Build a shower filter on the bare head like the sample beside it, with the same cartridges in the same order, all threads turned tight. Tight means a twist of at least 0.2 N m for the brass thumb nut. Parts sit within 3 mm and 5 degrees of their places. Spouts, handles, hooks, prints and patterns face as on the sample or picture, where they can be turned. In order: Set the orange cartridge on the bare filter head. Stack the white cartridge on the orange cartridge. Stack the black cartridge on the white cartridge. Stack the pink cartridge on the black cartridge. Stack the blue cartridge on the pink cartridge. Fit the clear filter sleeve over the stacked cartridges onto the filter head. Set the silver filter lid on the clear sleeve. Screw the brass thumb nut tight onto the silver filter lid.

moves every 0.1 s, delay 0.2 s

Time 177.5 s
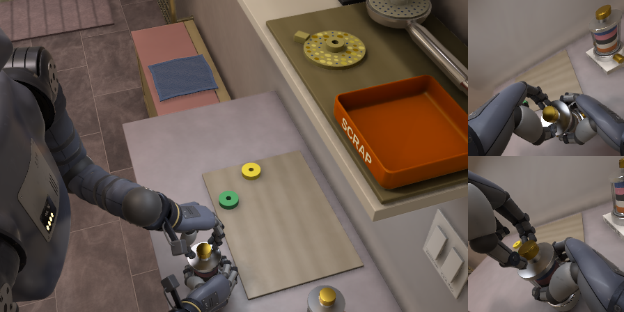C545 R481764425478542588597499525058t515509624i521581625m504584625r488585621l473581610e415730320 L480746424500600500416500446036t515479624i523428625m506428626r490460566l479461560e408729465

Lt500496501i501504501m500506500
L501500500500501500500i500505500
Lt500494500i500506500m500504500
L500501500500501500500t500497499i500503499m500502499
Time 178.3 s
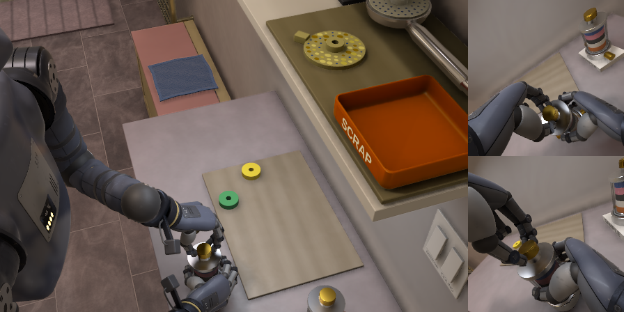C545 R481764425478542588597499525058t515509624i522581625m504584625r488585621l473581610e415730320 L480746424500600500407500464023t515472624i524432626m506435625r490460565l479461559e408728469

L499500499499552501500t500489497i499509498m500505498r500500497
L499500499499552501500t500488497i499510497m500506498r500500497l500500498e522456556
L499501499499552501500t500489497r500500497l500500498
L498501499499552501500t501490497l500499498
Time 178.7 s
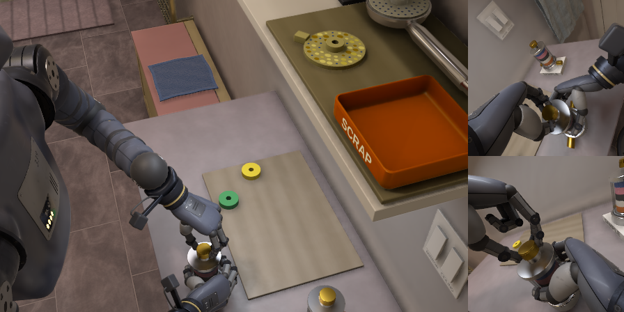C545 R481764425478542588597500525058t515509624i522581626m505584625r488585621l473581610e414729319 L481746424500600501409500541022t515470624i524432626m506435625r490460561l479461555e412715496

L497500500499551501500i499509498m500506498r500499497l500499498
L497500500499550501500t503491498l500499498
L497501500499551501500
L497501500500552501500e535498487
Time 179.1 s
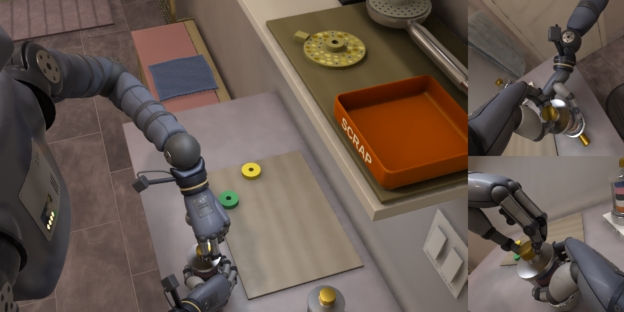C545 R481764425478542588597500525058t515509624i522581626m505584625r488585621l473581610e414729320 L481746424501600501464500593022t514470624i524432626m506435625r490460558l479460553e426697511

L496501501500553501500t501492498m500505498r500499499l500499499
L496500501500553502500t499492498
L496500501501538502500t498493498i500509498m500503499r500498499l500499499
L496500502501517501500
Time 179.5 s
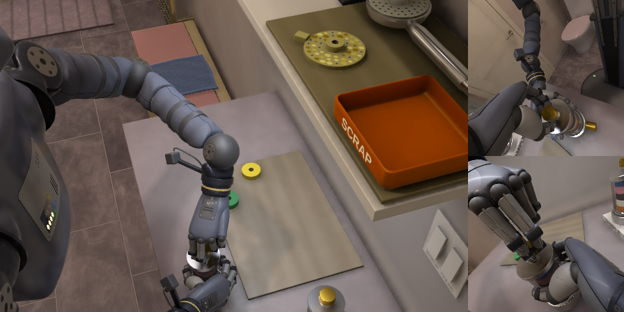C545 R481764425478542588597500525059t516508624i522581626m505584625r488585621l473581610e414729320 L481746424502600499539500592022t516471624i523432626m505436625r490459557l478459551e441695507

L496500503501505501500t496493498i500507499m501501500
Lt495493498
Rt498535493 Lt495494498i500506498m501500499
Lt495495498i500505498m501500499
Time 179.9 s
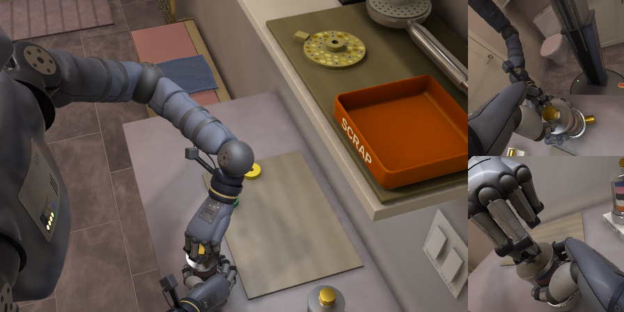C545 R480764425478542588597499524059t516508624i522581626m505583625r488584621l473581610e414729320 L481746423501600499560500580022t518472624i523432626m505437625r490457556l478458551e449695502

Lt498498500i500502500
L497500502501500501500t501500500i500500501m500500501
L497500502501484501500t501502500i500499500m500499500
L498501502501463501500t501503500i500497500m500497500
L498501502501451501500t501504500i500496500m500496500
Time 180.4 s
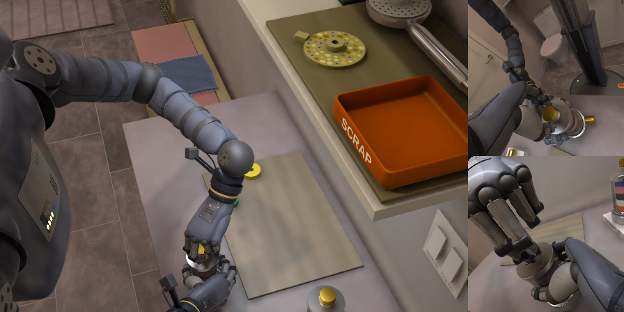C545 R480764425478542588597499524059t516508624i522581626m505583625r488584621l473581610e414729320 L481746424501600499559500581024t517473624i523431626m505436625r490457556l478458551e449695502

L499501501500448500500m500497500
L500501500500448500500t500501500e459508510
L501500499500449500500e459518500
L502500499500459499500
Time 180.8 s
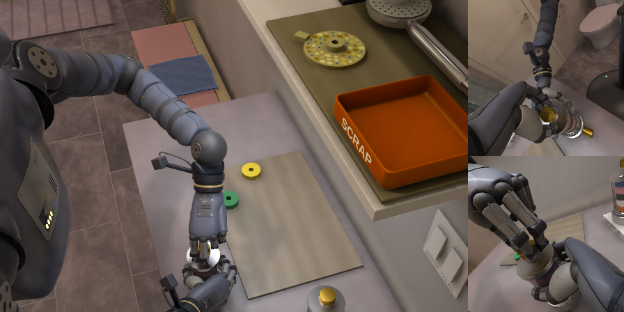C545 R481764425478542588597499524058t516509624i522581626m505584626r488585621l473581610e414729320 L480746424500600500497500600033t518477624i523427626m505431625r490457556l478458551e434694510

L502500500500479499500m500502499
L502500500500494500500
Lm500499500r500501501l500501501
Lm500498500
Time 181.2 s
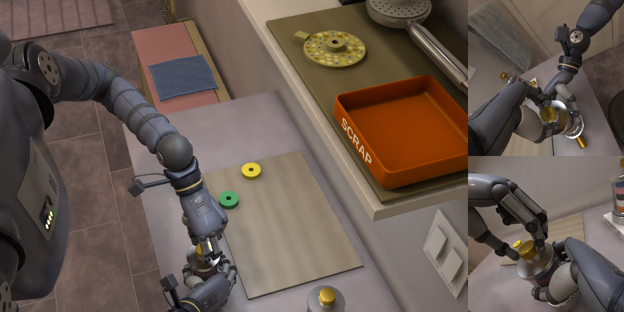C545 R481764425478542588597499525058t516509624i522581626m505584626r488585622l473581610e415729320 L480746424500600500444500583033t518477624i523427626m505431625r490457556l478458551e422700510

Lt499500500r500501502l501501503
Lt497498500i500507499m501503500r500501509l501502508
L501501500500501500500t498490500i500509499m501510500r500501509
hold
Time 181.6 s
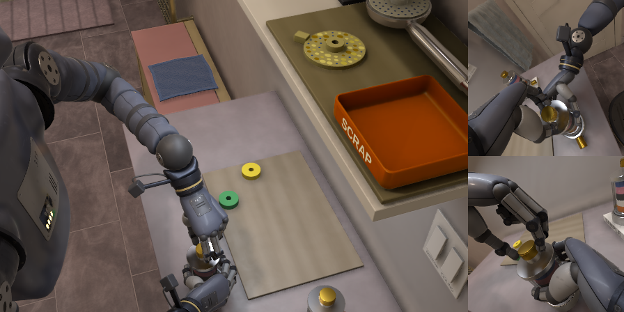C545 R481764425478542588597499525058t516509624i522581626m505584626r488585622l473581610e415729320 L480746424500600500443500582033t517476624i523427626m505430625r490459558l478460553e422701510

L500502500t500501500i500502500m501500500
Lt501488496i499507498m500505497r500500499
Lt502474490i498514495m499512494r500500497l501499498
L500502500500503500500t504464484i497519493m499518492
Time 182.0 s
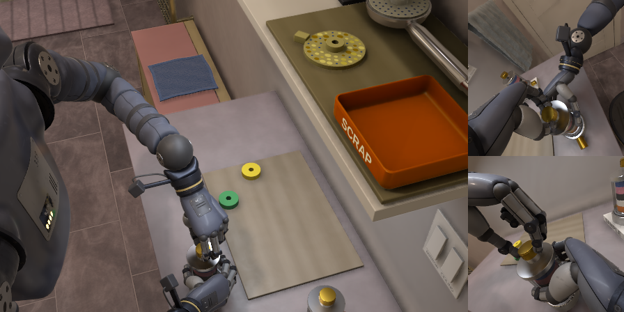C545 R481764425478542588597499525058t516509624i522581626m505584626r488585622l473581610e415729320 L480746424500600500444500583026t515474625i524433626m507433626r490460566l479461559e422700510

L500502500500519500500r500500497l501500497
L500502500501538501500i498519494r500500497l500500498
L500502500501548501500i498520493l500500498
L498501499500549501500t499467485i498522492r500500497l500500498e533497490
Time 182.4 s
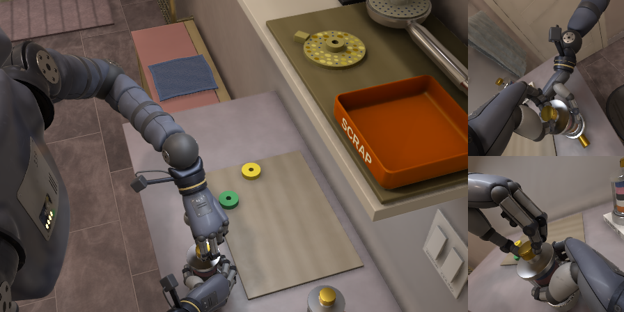C545 R481764425478542588597499525058t516509624i522581626m505584626r488585622l473581610e415729320 L481746424501600500461500592021t518470624i523433625m506435624r490460562l479461557e424699511

L497501499499533501500t495467485l500499498
Lt492468486m500513494r500500497l500499498
L495501501500504501500t489467485m500511494l500499498
hold
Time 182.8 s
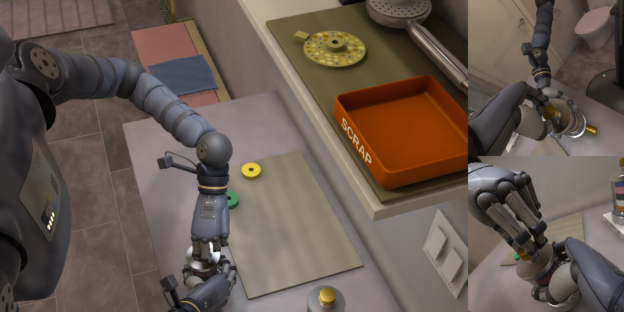C545 R481764425478542588597499524059t516508624i522580626m505583626r488584621l473581610e414729320 L482746424501600499515501599019t526470623i523432625m505439624r491460559l479460554e437696508

Lt488467485r499499499l500499498
Rt498529496i498488498m500491498r500495500 L496501501501502501500t493473489i499518494m500509495
Rt499511500i499495500m500497500r500498500 Lt495489497i500507498m500504498r500499500l501500500
R501504499500498501500t500499500i500501500m500501500r500501500l500501500 L496501501501501501500t500501500i500499500m500499500r501501501l500501501
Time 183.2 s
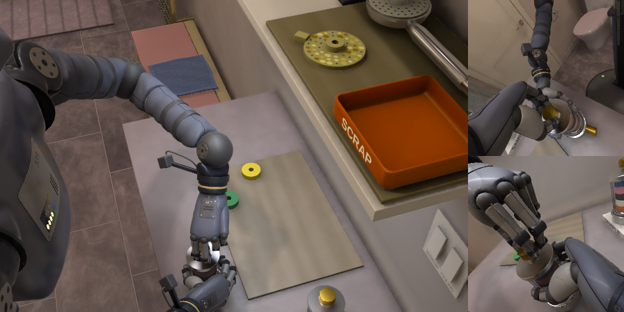C545 R481764425479542588597499524059t516508624i522580626m505583625r488584621l473581610e414729320 L481746424501600499515501599019t525470623i523432625m505439624r490459557l478459552e437696508

Rt500499500i500502500m500502500r500503500l500502500 Lt500502500i500498500m500498500
R500503499499500501500t499499500i500504500m500504500r500504500l500503500 L497501501500502501500t499503500i500498500m500497500
R500501499499500500500t498498500i500505500m500505500r500505500 L498498501t500504500i500497500m500496500
R499500499500499500500t496493500i500512500m500511500r500510500l500511498 L497495500t496512501i501490500m501485501r500500502l501501503
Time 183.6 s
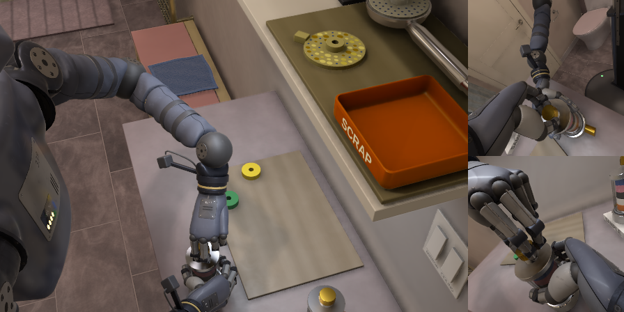C545 R481765425477542588597500525063t519504624i522581626m505584625r488585621l473582610e415729319 L481746424500600500515500599023t526471623i522430626m504437624r491460558l478459552e437696508

R501499494499499500500t496485499i499518500m499517500r500517500l500517494 L497488500t493517501i501482499m502476500l501501504
R502496488498500499500t497488499m499512500r499512500 L498481501t492514501i501488500m503478500r499499505l500501503
R504494482497501499500t499495499 L493479506500496500500i501497500m501492500r499500504
R506492477496500499500t500501501 L486480513500490500500t497503500m500501501r500501503l500500502
